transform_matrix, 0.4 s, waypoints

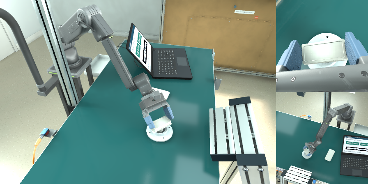R 576 -284 70, 58 -56 -59, -70 -72 0, 81. Camera 625 -793 655, -21 73 -65, 96 26 -1
matrix: 0.426 -0.696 0.578 0.576 -0.408 -0.718 -0.564 -0.284 0.808 0.004 -0.590 0.070; gripper: 0.081

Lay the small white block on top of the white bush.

matrix: 0.426 -0.696 0.579 0.576 -0.407 -0.718 -0.564 -0.284 0.808 0.004 -0.589 0.056; gripper: 0.072
